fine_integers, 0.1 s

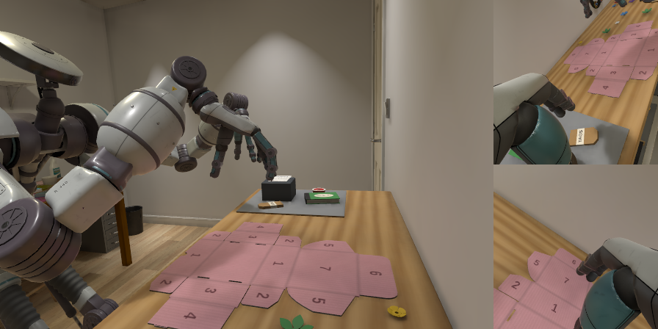R 785 -44 220, 0 0 -100, 100 0 0, 119, tips 21 -14 152, 30 130 154, 6 130 155. L 640 408 190, -2 -8 -100, -76 65 -4, 119, tips 21 13 152, 30 -130 154, 6 -130 154. Base. Camera 1033 -727 351, -32 93 -16, 95 32 -6
78463,-4390,21958,22205,22212,-54,11900,2129,-1355,15192,2994,12958,15361,574,13026,15452,64033,40779,19049,12911,-28001,1006,11900,2137,1350,15194,2989,-12959,15360,575,-13010,15448,0,0,0

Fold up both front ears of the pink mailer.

78459,-4394,21987,22208,22221,-36,11900,2124,-1353,15192,2996,12954,15362,572,13022,15453,65339,35835,17853,10786,-28903,1479,11900,2138,1349,15194,2989,-12958,15360,575,-13009,15448,-1,5,-1
